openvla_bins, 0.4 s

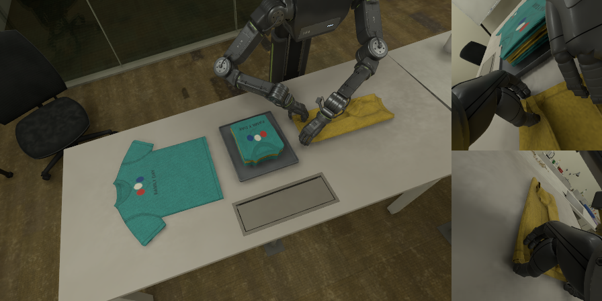R 337 -158 1243, 10 55 83, 99 -6 -8, 39, tips 13 13 105, 17 65 105, 3 65 105, -10 65 102, -23 67 92. L 365 -57 1174, 10 54 84, 86 -47 20, 39, tips 12 -13 105, 18 -65 105, 3 -65 105, -10 -66 102, -23 -66 92. Base. Camera 997, -10 -54 -83

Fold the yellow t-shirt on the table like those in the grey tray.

133 128 128 129 136 123 76 128 131 128 128 125 128 128 126 128 128 124 128 128 124 128 132 126 129 128 128 128 77 128 126 128 128 132 128 128 132 128 128 132 128 128 132 128 128 128 128
